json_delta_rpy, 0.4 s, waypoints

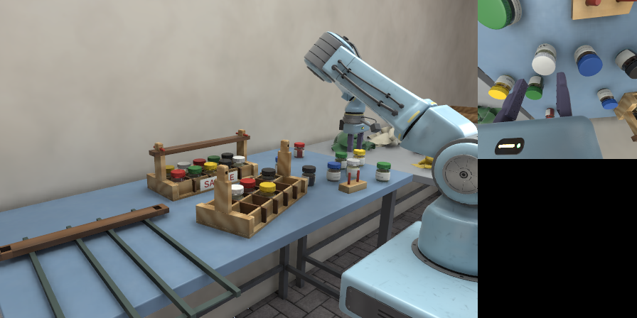R 507 -353 111, 1 0 -100, -1 100 0, 50. Base. Camera -93 696 383, 72 -64 -26, -67 -75 0

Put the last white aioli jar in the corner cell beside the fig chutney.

{"arm": {"position": {"x": 1.1, "y": -3.7, "z": -50.2}, "rotation": {"roll": -0.1, "pitch": 0.0, "yaw": 0.1}}}
